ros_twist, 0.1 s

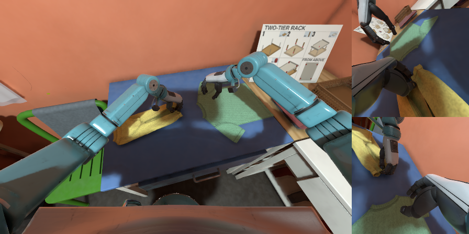R 590 -161 883, 0 0 -100, 71 70 0, 35, tips 15 22 124, 21 72 126, 4 72 126. L 558 8 795, -1 3 -100, -38 93 3, 0, tips 17 -45 120, 21 -58 124, 4 -59 123. Base. Head 0 55. Camera 154 0 1315, 57 0 -82, 0 -100 0

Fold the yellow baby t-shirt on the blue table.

right_twist: {linear: {x: 0.000, y: 0.000, z: 0.000}, angular: {x: 0.00, y: 0.00, z: 0.00}}
right_gripper: {position: 0.035}
right_thumb: {thumb_x: 0.000, thumb_y: 0.000, thumb_z: 0.000}
right_index: {index_x: 0.000, index_y: 0.000, index_z: 0.000}
right_middle: {middle_x: 0.000, middle_y: 0.000, middle_z: 0.000}
left_twist: {linear: {x: -0.002, y: 0.006, z: 0.000}, angular: {x: 0.00, y: 0.00, z: 0.00}}
left_gripper: {position: 0.000}
left_thumb: {thumb_x: 0.000, thumb_y: 0.000, thumb_z: 0.000}
left_index: {index_x: 0.000, index_y: 0.000, index_z: 0.000}
left_middle: {middle_x: 0.000, middle_y: 0.000, middle_z: 0.000}
cmd_vel: {linear: {x: 0.000, y: 0.000}, angular: {z: 0.00}}
head: {pan: 0.00, tilt: 0.00}
